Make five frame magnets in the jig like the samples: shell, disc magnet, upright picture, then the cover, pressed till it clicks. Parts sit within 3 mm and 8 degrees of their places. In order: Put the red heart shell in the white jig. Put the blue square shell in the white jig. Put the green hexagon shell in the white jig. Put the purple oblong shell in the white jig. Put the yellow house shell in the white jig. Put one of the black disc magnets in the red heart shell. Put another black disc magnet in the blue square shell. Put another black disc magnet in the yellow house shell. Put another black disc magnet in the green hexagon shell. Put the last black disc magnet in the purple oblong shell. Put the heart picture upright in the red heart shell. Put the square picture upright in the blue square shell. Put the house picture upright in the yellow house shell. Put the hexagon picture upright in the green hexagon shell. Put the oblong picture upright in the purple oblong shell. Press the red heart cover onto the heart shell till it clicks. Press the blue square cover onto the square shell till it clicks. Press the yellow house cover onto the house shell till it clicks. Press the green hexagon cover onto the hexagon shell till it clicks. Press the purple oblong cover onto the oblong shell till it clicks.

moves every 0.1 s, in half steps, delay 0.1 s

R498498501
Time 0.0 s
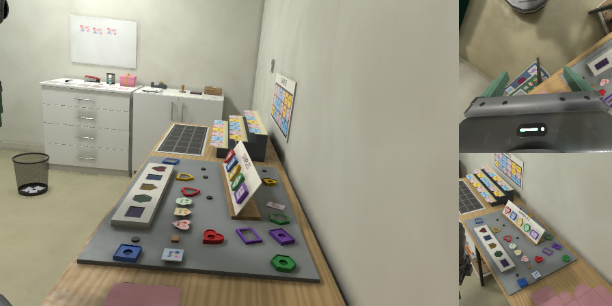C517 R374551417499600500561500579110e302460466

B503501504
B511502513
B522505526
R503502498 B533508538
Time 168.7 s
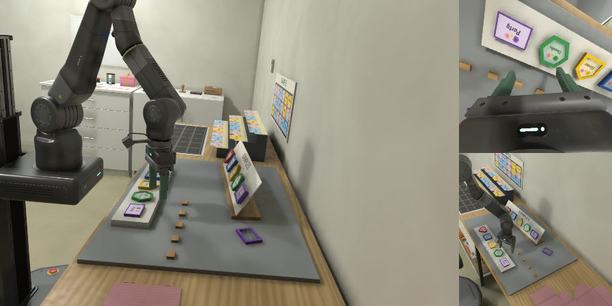C517 R461604482500600500452500588081e415471517

R609494452499506498500
R609498452499506498500
R609502454500506500500
R609508454500506500500
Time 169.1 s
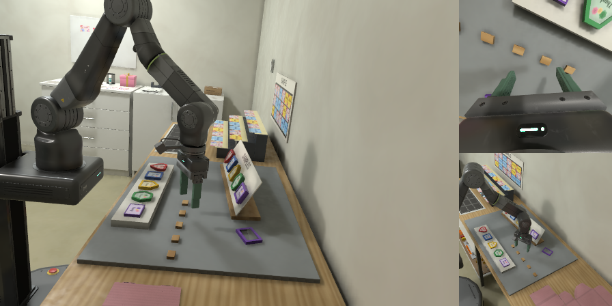C517 R485604472499600500456500590081e428481511

R608510453499506498500
R606514454500506497500
R604518455500506497500
R595520460499506498500
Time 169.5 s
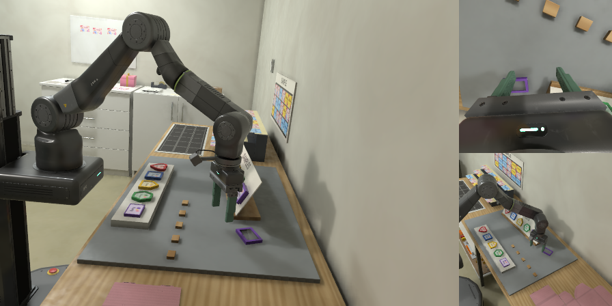C517 R508607461499600501460499592081e442495505

R580518466499506498500
R554516479
R529512488
R510506497
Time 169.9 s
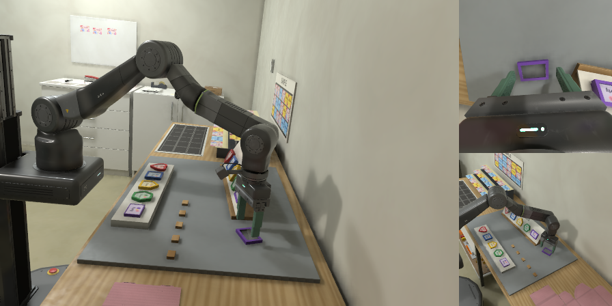C517 R523611455499600501463499593081e452512501

R503500500
hold
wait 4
R497496502
hold
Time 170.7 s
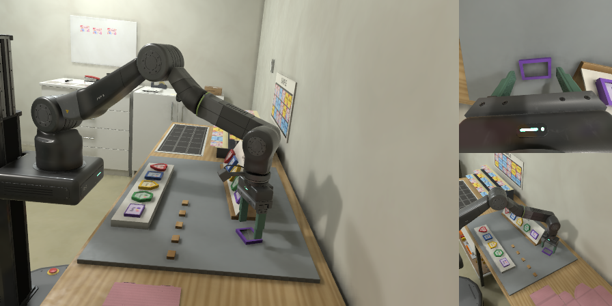C517 R524612454500600500463500593081e453514500

hold
hold
R498512501
R500526503500502500500
R500526503
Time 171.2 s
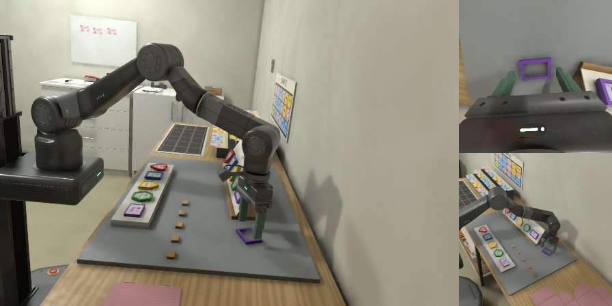C517 R524612455500600500463500593081e453514500

R497516502
R497506502
hold
R498498501499500498474
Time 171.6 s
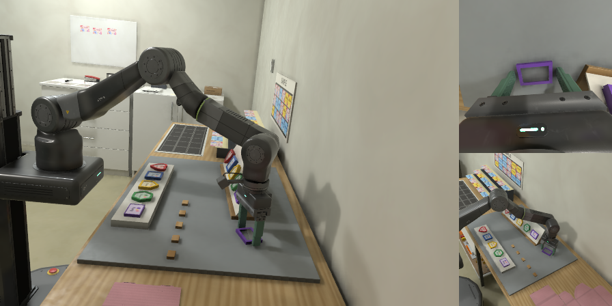C517 R524617455500600500464499593081e455516500

hold
hold
hold
hold
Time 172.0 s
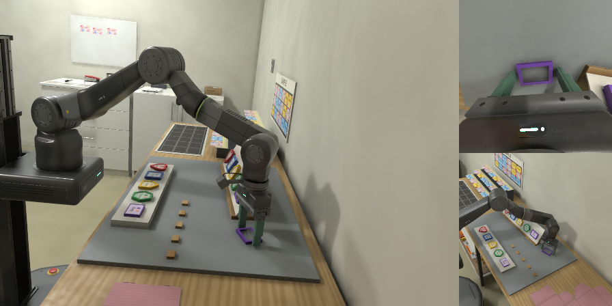C517 R524617455500600500464500593081e454516500

hold
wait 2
R497484502
R488470504
R456464508500506500500
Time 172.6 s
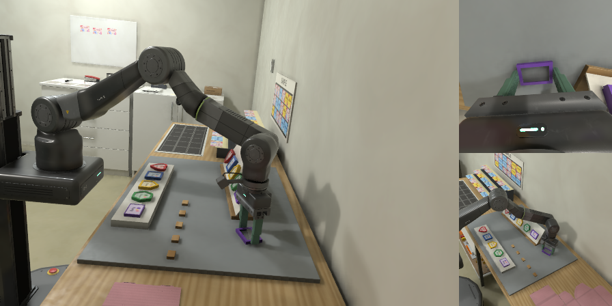C517 R524616455500600500464500593066e454515500

R420466514500512500500
R392466517500514500500
R379468520501516502500
R373474519501518502500
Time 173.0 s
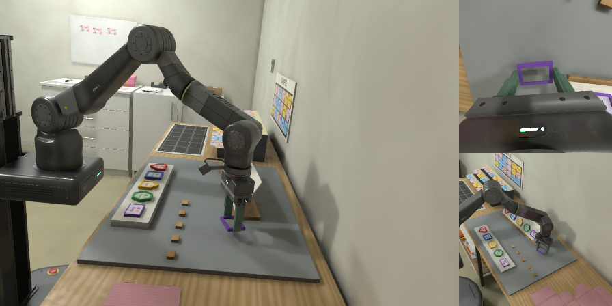C517 R509609457501600500470500595066e445500502

R372478520500518503500
R372484520498518501500
R370490521500518500500
R370496521501518502500
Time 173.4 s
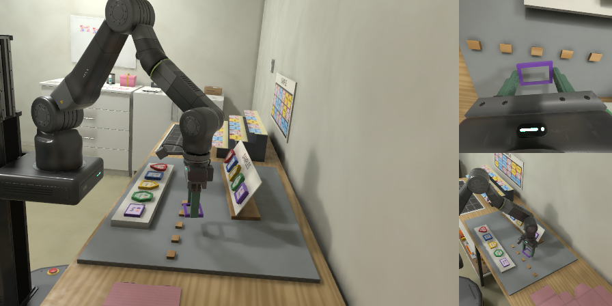C517 R482605461500600500483500599066e429484505

R372500520501518502500
R386504519501516502500
R402508517498514501500
R433510511498510501500
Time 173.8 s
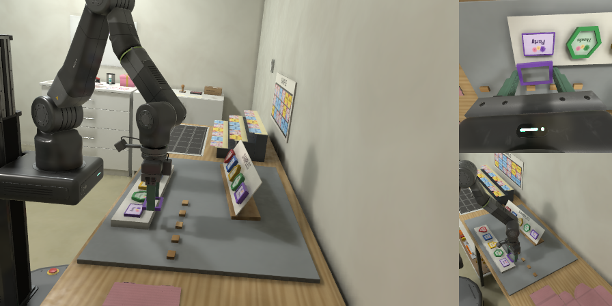C517 R456605465501600501496499600066e415474507

R462510506
R484506502
R494502502
hold
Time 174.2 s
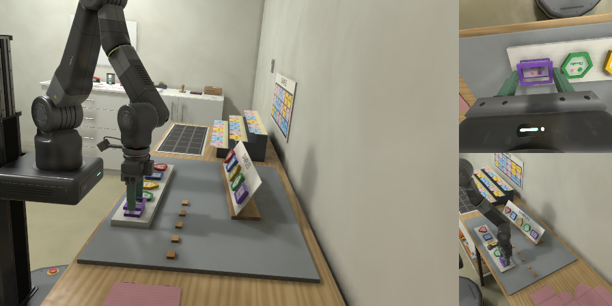C517 R446607467500600500500500600066e412472507

hold
hold
R498510501
R498518501
R498520501
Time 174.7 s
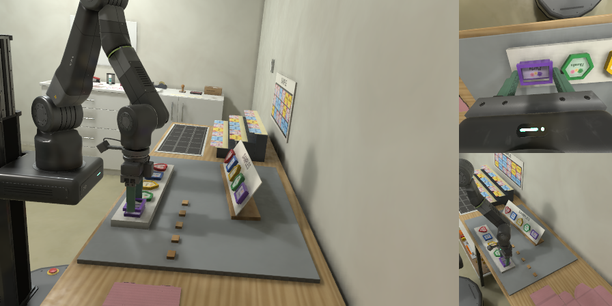C517 R446608467500600500500500600066e412472507

R498514501
R498512501
R500510503
R500512503
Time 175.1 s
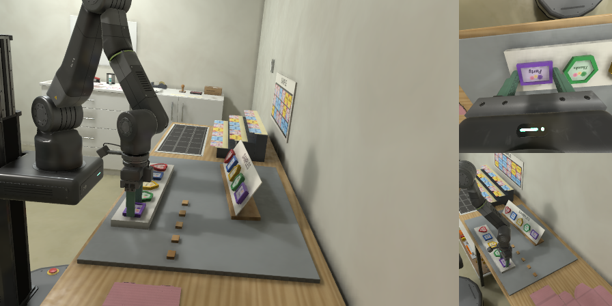C517 R446611467500600500500500600066e415474505

R500516503
R498514501
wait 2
R498506501
R498500501500502500510
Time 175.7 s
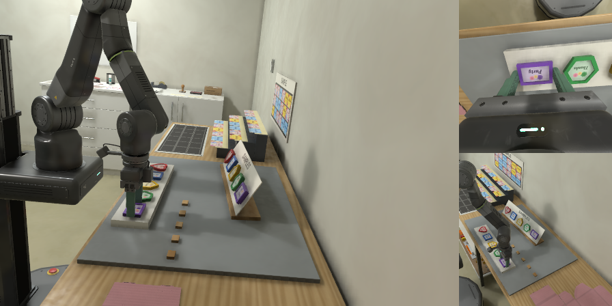C517 R446611467500600500500500600066e415474505

R498498501
R498498501500500500500
hold
hold
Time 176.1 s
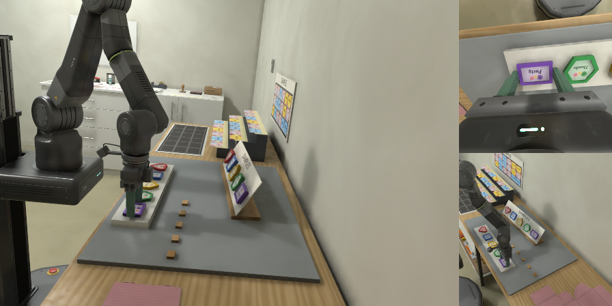C517 R446611467500600500501500600076e415474505

hold
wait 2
R500486503
R500468503500500500504
R498444501
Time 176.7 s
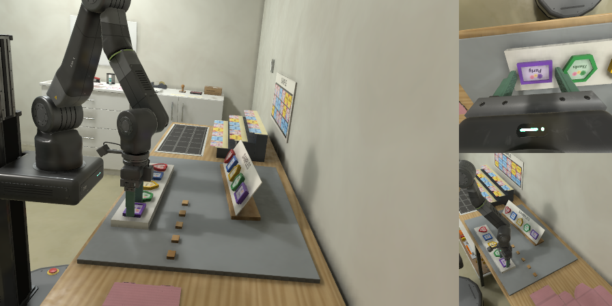C517 R446609467500600500501500600076e414474505

R498426501
R497416502
R497418502
R498436501
